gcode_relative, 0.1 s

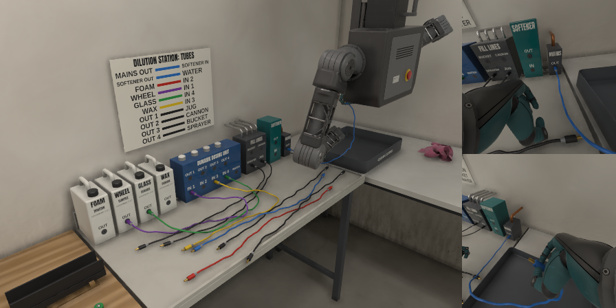R 324 -394 276, -22 41 -89, 97 10 -20, 1, tips 20 36 106, 19 59 108, 6 46 63, -10 44 56. L 280 -46 70, 9 -40 -91, -95 -30 4, 11, tips 17 -29 107, 18 -66 108, 6 -44 74, -10 -40 66. Base. Camera -599 1339 789, 68 -62 -39, -68 -73 -3

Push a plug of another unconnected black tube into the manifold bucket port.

T1 G91 G1 X0.0 Y0.0 Z0.0 A0.0 B0.0 C0.0 S0.0
T2 G91 G1 X-8.0 Y-9.5 Z-10.3 A0.5 B-0.5 C-3.0 S10.7
